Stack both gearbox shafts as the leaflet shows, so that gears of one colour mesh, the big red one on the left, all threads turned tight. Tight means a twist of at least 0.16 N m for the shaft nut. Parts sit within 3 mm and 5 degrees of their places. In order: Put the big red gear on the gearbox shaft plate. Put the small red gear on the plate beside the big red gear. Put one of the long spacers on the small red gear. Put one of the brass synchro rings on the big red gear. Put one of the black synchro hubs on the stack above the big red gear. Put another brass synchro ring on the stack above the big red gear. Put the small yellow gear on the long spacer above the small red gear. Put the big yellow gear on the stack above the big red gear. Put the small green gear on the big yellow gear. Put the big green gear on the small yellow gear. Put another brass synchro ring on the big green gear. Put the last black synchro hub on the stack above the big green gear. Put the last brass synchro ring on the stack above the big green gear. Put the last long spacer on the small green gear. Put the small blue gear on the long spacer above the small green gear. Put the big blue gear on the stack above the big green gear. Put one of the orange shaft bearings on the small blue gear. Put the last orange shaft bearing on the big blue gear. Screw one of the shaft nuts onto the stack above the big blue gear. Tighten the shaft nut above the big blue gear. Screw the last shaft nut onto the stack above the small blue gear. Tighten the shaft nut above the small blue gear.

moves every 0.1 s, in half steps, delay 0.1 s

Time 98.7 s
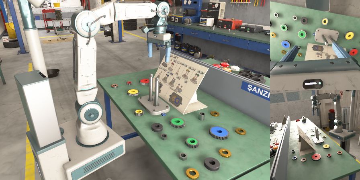C526 R528575494500600500437500578110e451525453

hold
R499506512498496501500
R495518528497488503500
R493530549495478504500
R491538563494472505500
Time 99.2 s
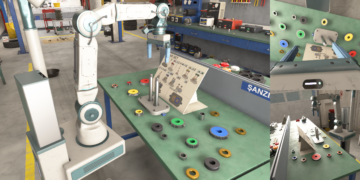C526 R527578499498600498431500572110e454525455

R489544573492468506500
R488548580493466508500
R487550583491464509500
R488550580490462507500
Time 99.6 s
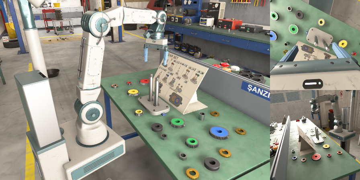C526 R525588515494599491416500554110e463527462

R488550580489462505500
R489548579491464504500
R489548577489464505500
R490546577488462503500
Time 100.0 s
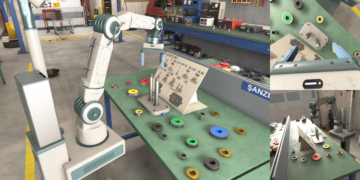C526 R523598531494598481404500529110e472532474

R490546577488462503500
R492546576490464502500
R493546573489464500500
R493544573488464499500
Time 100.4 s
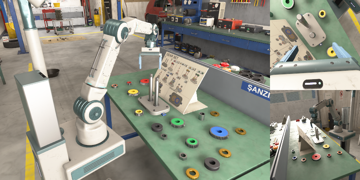C526 R521608547499596472400500503110e479540487

R491542574488462499500
R493542573488462499500
R494542570488464497500
R493542569489464496500
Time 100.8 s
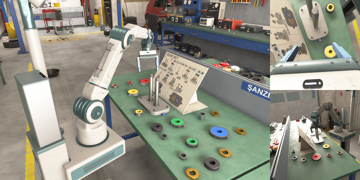C526 R520616562509593464403500476110e482550502

R496542570489464496500
R496540570489462496500
R498540569489462494500
R497538567490462493500
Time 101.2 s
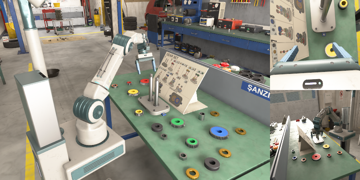C526 R519625577521589461413499451110e481563516

R496538565490464491500
R496538565491464491500
R497536567491462491500
R498534564491462491500
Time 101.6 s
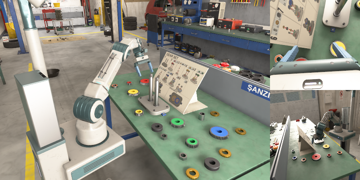C526 R518632590537585462428500430110e476576527

R497534563493462490500
R497534563493464490500
R498530560495464489500
R498532560495462489500
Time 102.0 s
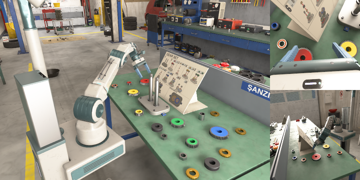C526 R518639603551580469449500414110e470588535

R499528555495462489500
R499530551495462489500
R500528548497464488500
R498522540499464487500
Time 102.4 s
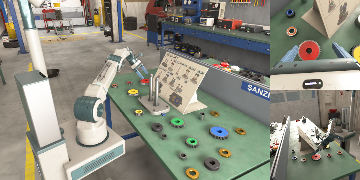C526 R517645614564575482474499403110e466594538

R498516529500470489500
R501510517499478494500
R501506508501488497500
R501502502
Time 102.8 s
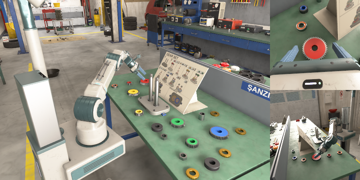C526 R517648619570571493490500400110e465590537

hold
R500500500500500500500
hold
R506508499
R513524501
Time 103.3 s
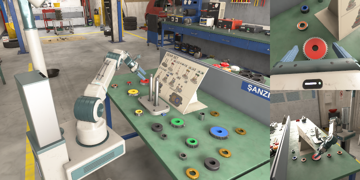C526 R517648619570571494491500400110e465590537

R518540501
R513546501
R506542499
R502530499
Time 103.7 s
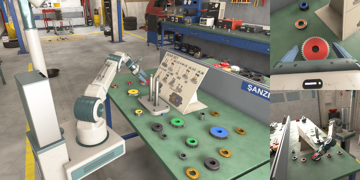C526 R520656619570571493490500400110e467595538

R500516500
R500506500
hold
R499500498500500500476
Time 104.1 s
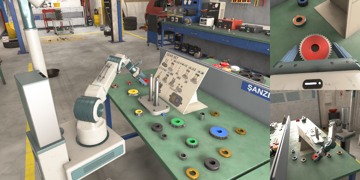C526 R520659619570571494491500400110e467596539

hold
hold
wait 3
R501478497500502500500
R501454493500506500500
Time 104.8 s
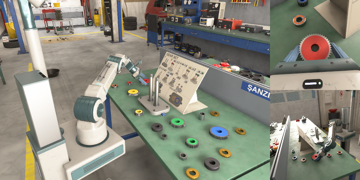C526 R520659619570571493491500400098e467595538

R504416480500510500500
R503394462499516498500
R503388442501522497500e510424469
R503398429501524497500e513416461
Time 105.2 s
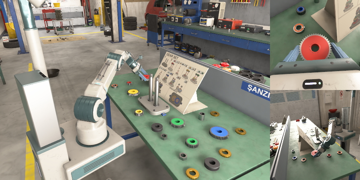C526 R521644614569571487482500402098e467585535

R506406416499526498500e510414454
R505412408500528500500
R504420402500530500500
R506424396499532498500
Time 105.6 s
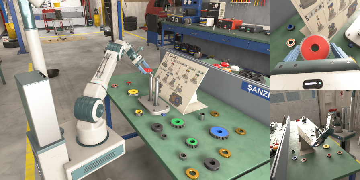C526 R522626596565571474464500407098e470567524

R505430395499534498500
R505436393499534498500
R505442388500536500500
R504446386500538500500
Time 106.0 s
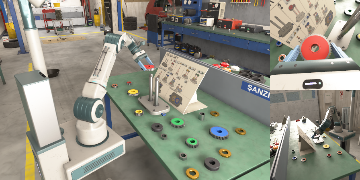C526 R523614575558571460443500418098e470554513

R505452388499540498500
R505460393499542498500
R503468398499542498500
R501474403500540500500
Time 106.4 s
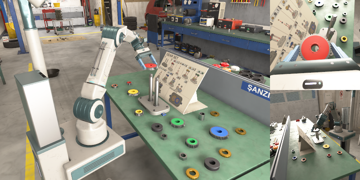C526 R524605552544571445422500437098e471545502

R499482415498540501500
R500488426498538501500
R500492445497530499500
R499496463499520498500
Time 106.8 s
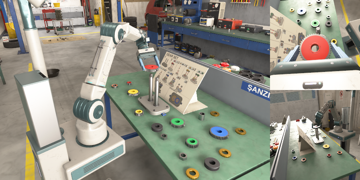C526 R524603536528571435408500460098e472541496

R499496483499510498500
hold
hold
hold
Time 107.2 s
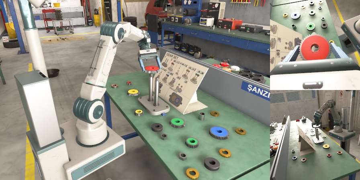C526 R524603533524571433406500466098e472541495

R493508499
R490520498
R491528500
R496530502
R498532501
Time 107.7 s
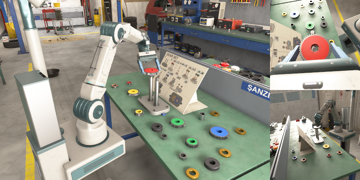C526 R523608532524571433406500466098e472541496

R500534500
R499544498
R499556498
R498570501
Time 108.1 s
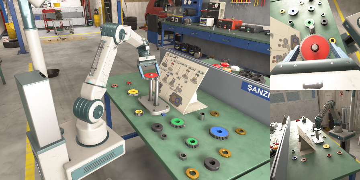C526 R523617532524571433406500466098e474543498

R498580501
R498586501
R497584499
R497580499
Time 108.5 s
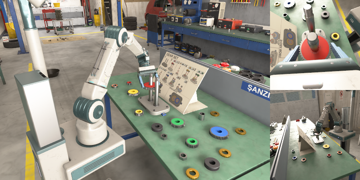C526 R523635532524570433406500466098e477549504

R497574499
R498556501
R497536499
R497518499
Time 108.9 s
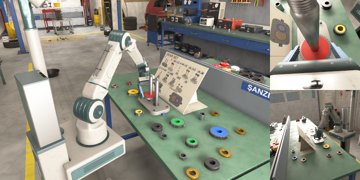C526 R523649532524570433406500466098e480554508

R497510499
R498504501
hold
hold
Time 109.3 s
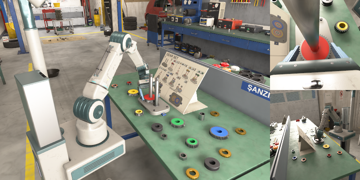C526 R523652532524570433406501466098e480555509

R499498498501502502510
R499498498501500502509
R499498498500500500500
hold
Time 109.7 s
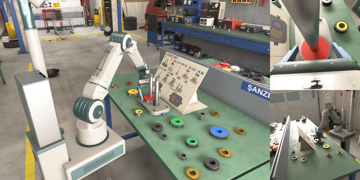C526 R523652532524571434406500466107e480555509

R500500500
hold
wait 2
R495490518
R487482534500502500500
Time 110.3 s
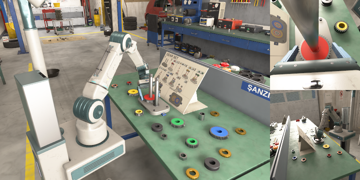C526 R523652532524571433406500467107e480555509

R481478546500508500500
R480480544500518500500
R482484534500528500500
R483490521498536501500
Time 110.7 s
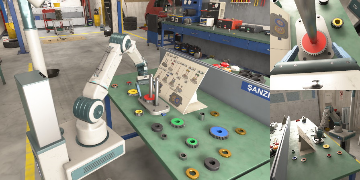C526 R519647541518571432403500475107e480559514

R484494514500540500500
R483496516500540500500
R480494518500540500500
R479496521500540500500
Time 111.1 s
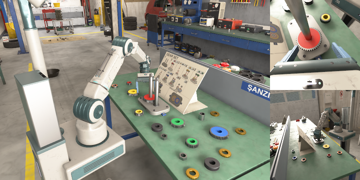C526 R515646545499571429400500502107e483565516

R479496521500540500500
R476496524501540502500
R475496527501540502500
R473496527500540500500
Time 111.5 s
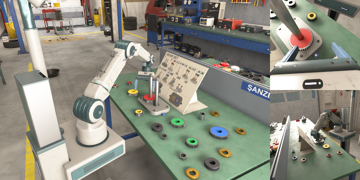C526 R511645550478571433405500531107e486569518

R474498529500540500500
R473498532500540500460
R471500533500540500460
R470498535500538500467
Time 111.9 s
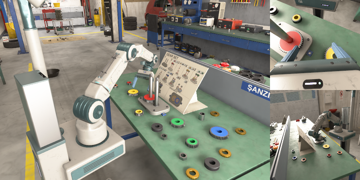C526 R505645556460571442417500556077e488572519

R469498538501538502500
R468500541501540502500
R469502543500540500500
R468500545500540500500
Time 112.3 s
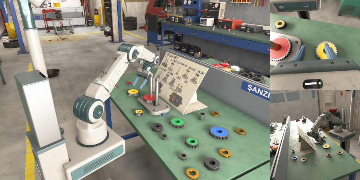C526 R498644564446571455436500577059e488573520

R467500550500540500500
R468502551500540500500
R468502556500540500500
R467502559501540502500
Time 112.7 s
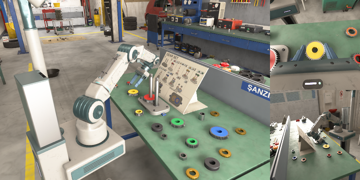C526 R492645575435571471460501592059e488574520

R469504564503540501500
R472504570502540499500
R475506577500540500500
R478506584500540500500
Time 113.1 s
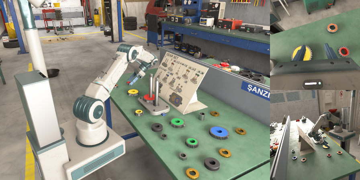C526 R486646588430571491488500599059e487575522

R485508594500538500500
R493508597502534499500
R502510582502526499500
R506506557503516501500
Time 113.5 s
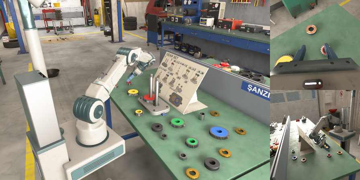C526 R483647607430571509513501599059e486584527

R504502529
R502500510500502500500
R500500500
hold
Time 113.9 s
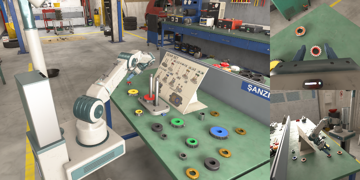C526 R483648613430571512518500598059e486588529

R500502500
R500516500
R500532500
R500544500
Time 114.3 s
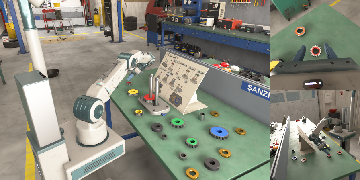C526 R483650613430571512518500598059e486589529

R500546500
R500536500
R500522500
R502510499
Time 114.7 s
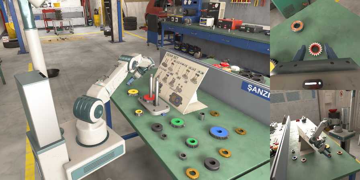C526 R483658613430571512518500598059e487593530

hold
R500500500
R500500500500500500471
hold
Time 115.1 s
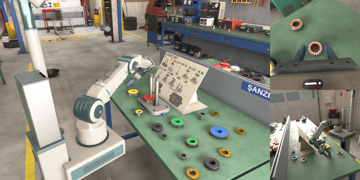C526 R483659613430571512518500598059e487593530

hold
hold
hold
hold
R501478497500502500500
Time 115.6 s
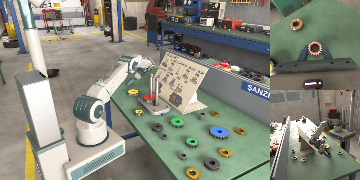C526 R483659613430571512518500598041e487593530

R502454495500504500500
R509424481502506499500
R517410464500510500500
R526404447500514500500
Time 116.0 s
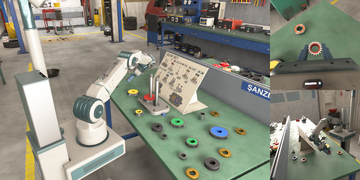C526 R485646609431571516523500597041e486580525

R530410434500514500500
R535418425500514500500
R538424419500514500500
R541432416500516500500
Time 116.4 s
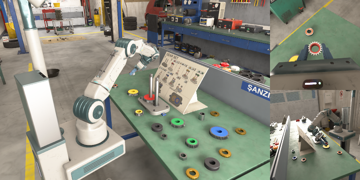C526 R492629595434571524533499594041e486560510

R542436413498516501500
R541442411498516501500
R544446408500516500500
R545450405500518500500
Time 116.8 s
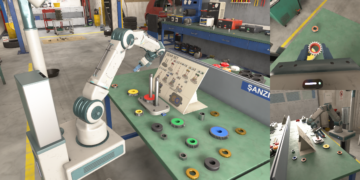C526 R501617576437571532545500590041e484546495

R545452405498518501500
R547458404498520501500
R548462402500520500500
R547466400500522500500
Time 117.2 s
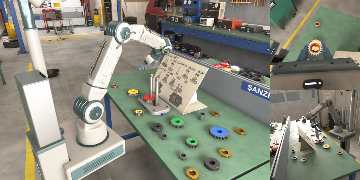C526 R511608556442571541557500582041e480537481

R547472400500522500500
R549480399500524500500
R551484398498526501500
R552492400498528501500
